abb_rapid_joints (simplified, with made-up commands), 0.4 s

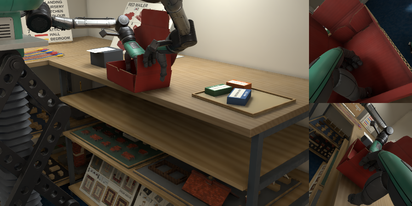R joints 63 68 -93 97 -31 40 74, 412 -183 914, 15 36 -92, 7 93 37, 72, tips 15 3 124, 21 91 125, 4 90 125, -13 92 121, -28 93 108. L joints 41 11 -37 57 67 -77 -78, 503 46 837, 0 0 -100, 8 100 0, 57, tips 16 -11 125, 21 -83 126, 4 -83 125, -13 -83 122, -27 -85 109. Torso joints 360. Base. Camera -379 -1084 1205, 62 71 -32, 75 -66 -1
T_ROB_R: MoveAbsJ [62.9,68.2,-93.1,96.7,-31.5,40.5,74.4], v10, fine, tool0;
T_ROB_R: g_MoveTo 72.4;
T_ROB_R: Set_thumb [15.0,3.0,124.4];
T_ROB_R: Set_index [21.1,90.7,125.3];
T_ROB_R: Set_middle [4.1,90.2,125.4];
T_ROB_R: Set_ring [-12.9,91.6,121.5];
T_ROB_R: Set_little [-27.7,92.9,107.9];
T_ROB_L: MoveAbsJ [41.4,11.4,-36.7,56.8,66.7,-76.6,-77.9], v10, fine, tool0;
T_ROB_L: g_MoveTo 56.7;
T_ROB_L: Set_thumb [16.3,-11.0,124.7];
T_ROB_L: Set_index [20.6,-82.7,125.7];
T_ROB_L: Set_middle [4.3,-82.5,125.4];
T_ROB_L: Set_ring [-12.8,-83.0,121.8];
T_ROB_L: Set_little [-27.0,-85.3,109.1];
Set_torso [360.0];
Set_base [0.0,0.0,0.0];

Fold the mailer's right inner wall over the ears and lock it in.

T_ROB_R: MoveAbsJ [62.3,58.3,-91.1,89.9,-25.5,40.1,79.1], v200, fine, tool0;
T_ROB_R: g_MoveTo 72.0;
T_ROB_R: Set_thumb [15.0,4.5,124.4];
T_ROB_R: Set_index [21.1,89.7,125.3];
T_ROB_R: Set_middle [3.9,91.1,125.3];
T_ROB_R: Set_ring [-12.9,90.6,121.5];
T_ROB_R: Set_little [-27.8,93.1,108.1];
T_ROB_L: MoveAbsJ [41.5,10.8,-36.7,54.0,66.9,-75.9,-80.0], v30, fine, tool0;
T_ROB_L: g_MoveTo 58.8;
T_ROB_L: Set_thumb [10.2,-9.9,124.7];
T_ROB_L: Set_index [20.9,-83.2,126.0];
T_ROB_L: Set_middle [3.9,-83.8,125.8];
T_ROB_L: Set_ring [-12.8,-83.1,121.8];
Set_base [0.1,0.1,0.0];
